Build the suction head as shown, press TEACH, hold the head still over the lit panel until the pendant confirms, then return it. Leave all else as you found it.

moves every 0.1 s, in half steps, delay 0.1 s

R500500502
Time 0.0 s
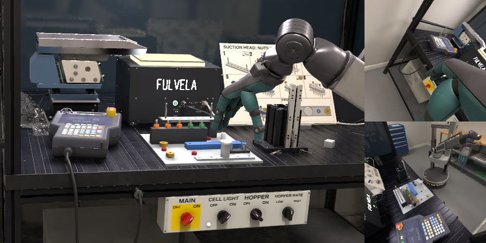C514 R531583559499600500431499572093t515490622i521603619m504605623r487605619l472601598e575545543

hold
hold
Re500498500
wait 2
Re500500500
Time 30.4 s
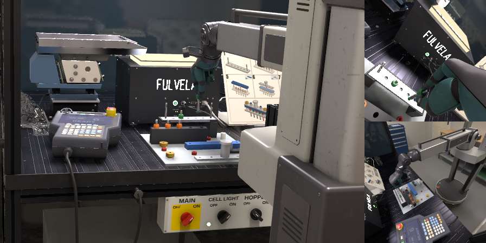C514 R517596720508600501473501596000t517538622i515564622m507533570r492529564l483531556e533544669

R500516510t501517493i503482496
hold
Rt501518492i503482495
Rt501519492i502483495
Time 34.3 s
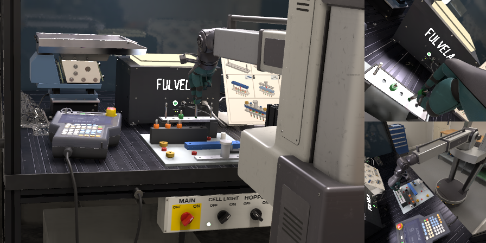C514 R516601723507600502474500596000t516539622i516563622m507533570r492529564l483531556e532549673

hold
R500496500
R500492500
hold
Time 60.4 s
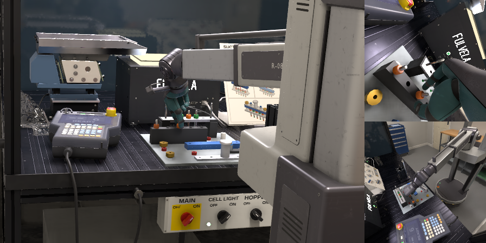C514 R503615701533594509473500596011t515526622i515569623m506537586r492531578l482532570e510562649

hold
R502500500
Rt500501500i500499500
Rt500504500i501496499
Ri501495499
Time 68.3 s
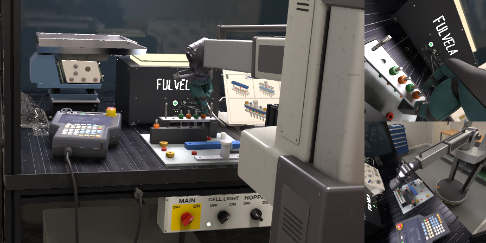C514 R520607723532594509473500596011t515526622i515569623m506536586r491531579l482532570e525556671

R429486444494500519500l500500501
R424494438494500521500
R424498438493500523500
R426498441493500523500
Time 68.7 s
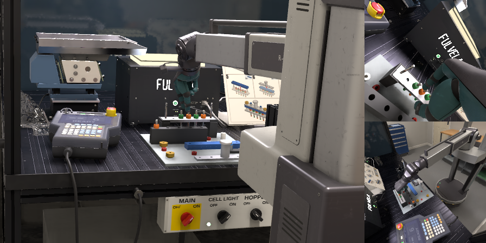C514 R505604711518598505473500596011t515526622i515569623m506536587r492532578l482532570e519552662

R428498443491500523500
R433500446492500521500
R447500457495498515500
R467500473498500512500
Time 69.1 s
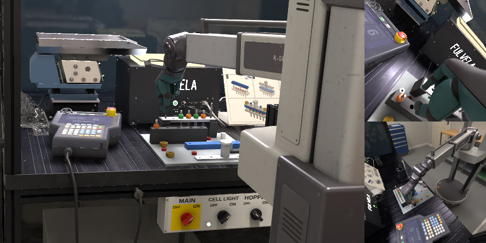C514 R489604699503600501473500596011t515526622i515569623m506536587r492532578l482532570e512551652

R484500489
R496500497
hold
hold
hold
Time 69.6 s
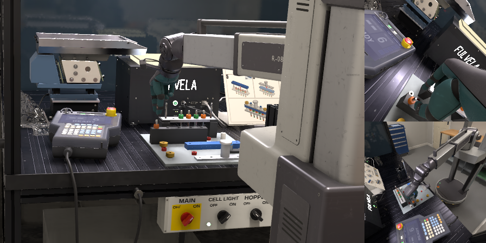C514 R486604696500600500473500596011t515526622i515569623m506536587r492532578l482532570e510551649

hold
R504518501
R504538499
R502546498
R502542500
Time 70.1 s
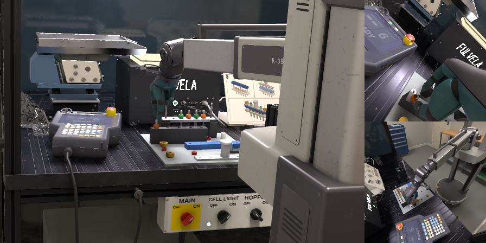C514 R486609696500600500473500596011t515526622i515569623m506536587r492532578l482532570e510555649

R502532502
R502522500
hold
hold
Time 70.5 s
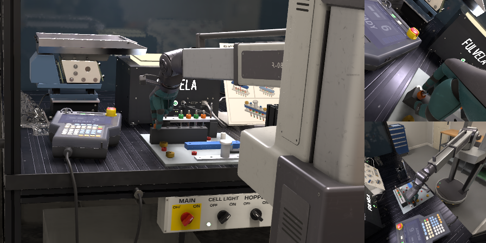C514 R486615696500600500473500596011t515526622i515569623m506536587r492532578l482532570e510561649

Rt500502500i500497500
R502500502t500505500i501494499
Ri501494499
Rt500504500
Rt500504500i500501500
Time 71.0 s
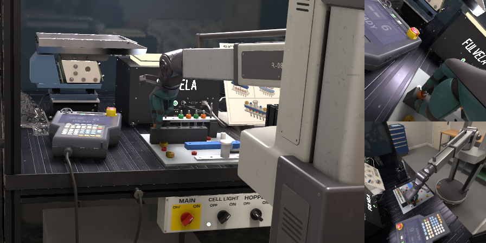C514 R486615696500600500473500596005t515530622i516563622m506536587r492532578l482532570e510561649

Rt500504500
Rt500504500i499502501
Rt500504500
Rt500504500
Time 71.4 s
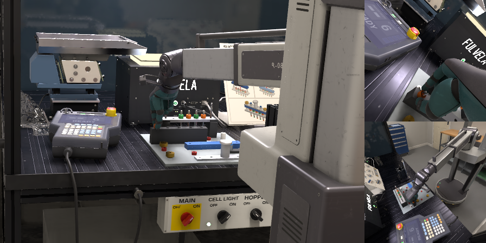C514 R486615696500600500473500596001t515534622i516565622m506536587r492532578l482532570e510561649

Rt500499500i500497500
Ri501496499
Ri501495499
Rt501511496i501493498m500499499r500499498l501500499
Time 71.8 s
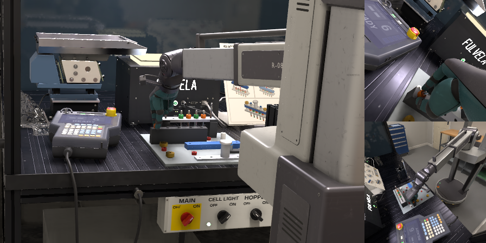C514 R486615696500600500473500596001t515534622i516564622m506536587r492532578l482532570e510561649

Rt502522491i502485496m500498496r500499496l501499496
Rt504529487i504478493
Rt504525488i504476492m501498496r500499496l502499496
Rm501498496r500499496l502500496
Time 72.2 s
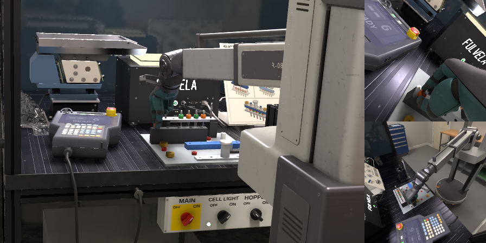C514 R486615696500600500473500596000t514538621i517563622m506535584r492531576l482532567e510561649

Rt506523489i499476491m501498496r500499496l501500496
Rt508523489m500498496r500499496l501499496
R502496500m500499496r500499496l500499496
R502472500t509523489m500499496r500499496l500500496
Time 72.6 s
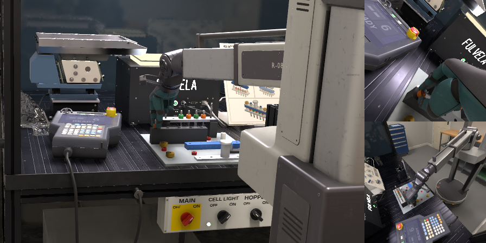C514 R486615696500600500473500596000t512538621i522561622m507534581r492530572l484531562e510561649

R502444500m500499496r500499496
R502416500t509523489m500499496r500499496l500500498
R505404507i499476491m500499496r500500496
R523428537t510524488m500499496
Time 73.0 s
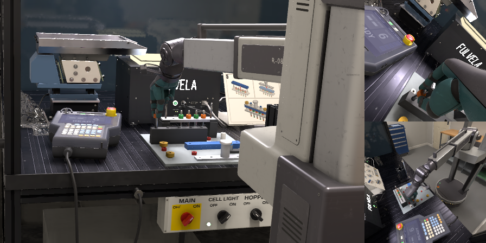C514 R486605696500600500473500596000t514538621i522561623m507533577r492528567l483531558e510552649

R542466569i501476491m500499496r500500497
R552496588t505524488i504478493m500500496r500500497l501501500
R554510588
R540518565t498523489i500475491m500501498r500501498
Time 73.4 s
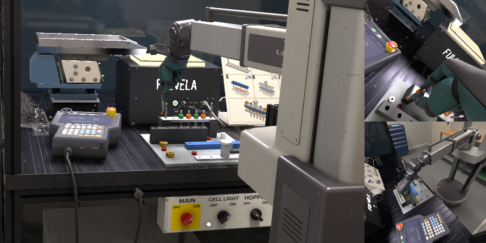C514 R493595708500600500473500596000t523538621i520562623m507532572r492528565l483531557e516544660

R523522537
R509514514t497521490l500500501
hold
R502500500
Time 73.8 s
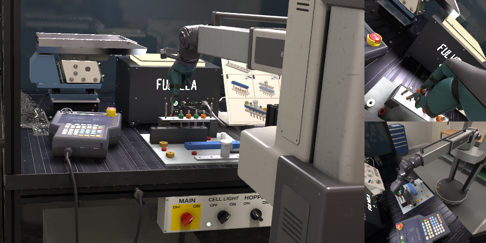C514 R499599717500600500473500596000t522539621i518563623m507533570r492529564l483531556e520547669

R502500500
hold
hold
R502500502505500497500
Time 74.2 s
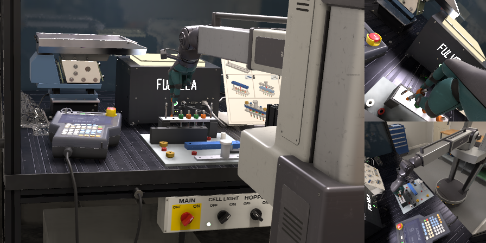C514 R499599717500600500473500596000t520539621i519563623m507533570r492529564l483531556e520547669

R504500503509498494500
R504500501510498492500
R504500501507500493500
hold
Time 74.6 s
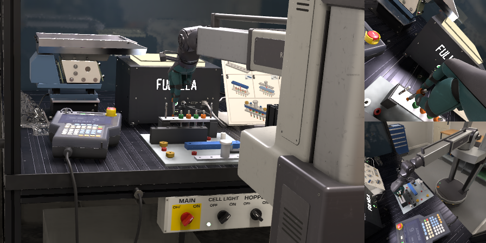C514 R499599717504600505472496596000t520539621i519563623m507533570r492529564l483531556e519548667

hold
hold
R500502500t499521490
R500504500
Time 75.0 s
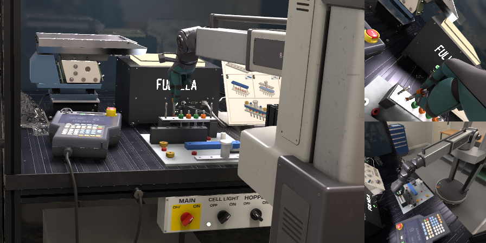C514 R500599717505600507472495596000t520539621i519563623m507533570r492529564l483531556e519548666

R500506502
R502508502
R502510500
R502510500t502514494i500481494
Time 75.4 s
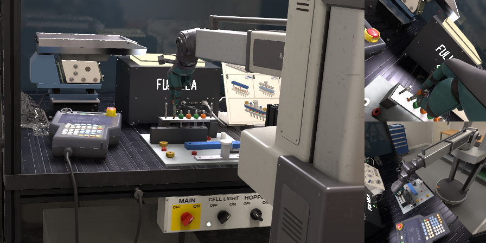C514 R499601718505600507472495596000t516539621i519563623m507533570r492529564l483531556e519549666

R502510500t502507498i498488497m500500499
R502500500t504511496i500485496
Rt504513495i501485496
Rt503515494i502487497
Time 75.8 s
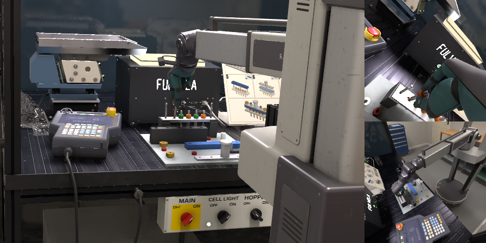C514 R499601717505600507472495596000t517536622i516562622m507533570r492529564l483531556e519550666

Rt501515494
hold
hold
R502492502t502518493i502484496
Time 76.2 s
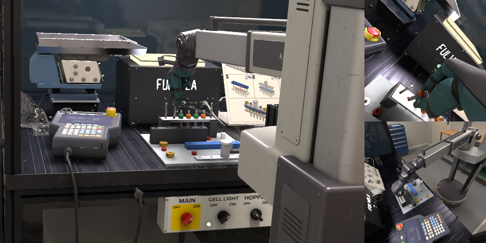C514 R499601717505600506472495596000t517536622i516561622m507533570r492529564l483531556e519550666

R502488502t502522491i503481494
R502490500t502523489i503479493
hold
Rt503523489i504477492
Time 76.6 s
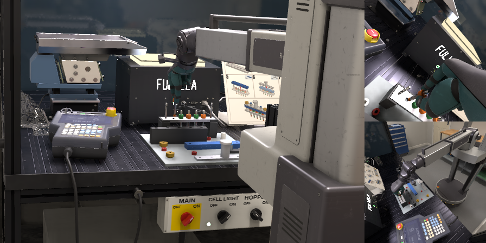C514 R499600717505600506472495596000t517537622i516562622m507533570r492529564l483531556e519549666

Rt502524489i504476492
Ri503475491
R496502499t505524488i497474489
R494502497t511524488
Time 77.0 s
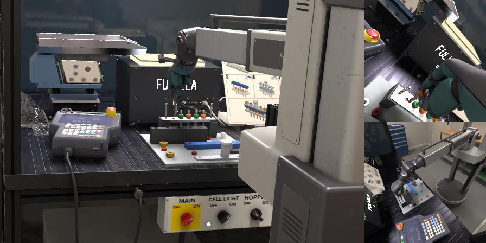C514 R499600717505600506472495596000t510538621i519561622m507533570r492529564l483531556e519549666

R496504497t512518492i502483495l501500500
R500504500t508517493i502486496
R502508500t503518493i502485496
R502510500t499517493i503483495
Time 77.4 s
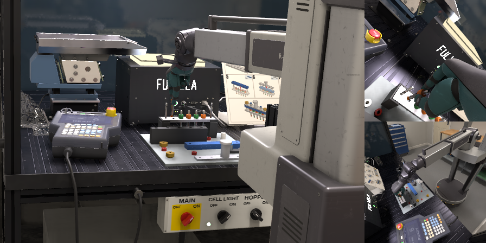C514 R498601717505600507472495596000t520537622i516562622m507533570r492529564l483531556e518549666

R502510500t498517493i503481495l500500501
R502510502
R502500500t500522490i503476492
R502498500t501523489
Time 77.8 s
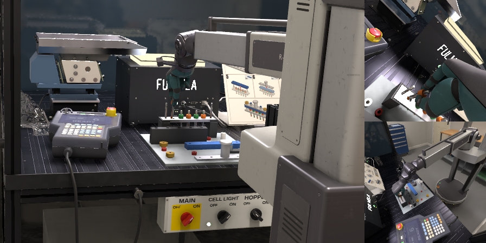C514 R498602717505600507472495596000t518537622i516562622m507533570r492529564l483531556e518551666

hold
Ri501476491
Rt505523489
hold
